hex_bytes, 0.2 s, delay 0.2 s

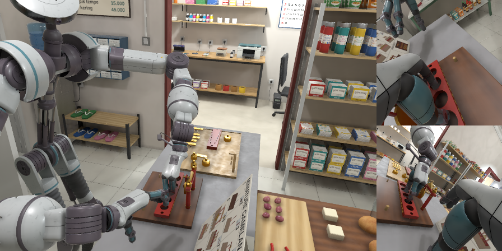R -107 626 670, 33 87 36, 58 -49 66, 119, tips 21 -14 152, 30 130 154, 6 130 154. L -48 713 921, 0 100 0, 18 0 98, 31, tips 21 -23 153, 21 -93 155, 9 -55 79. Base. Camera 1620, 1 41 91, 100 -4 0

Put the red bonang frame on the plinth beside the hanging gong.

800800800800800800000800800800800800800800800800801800812800800800DC87F490C84D7DA6F384C800800800800800800
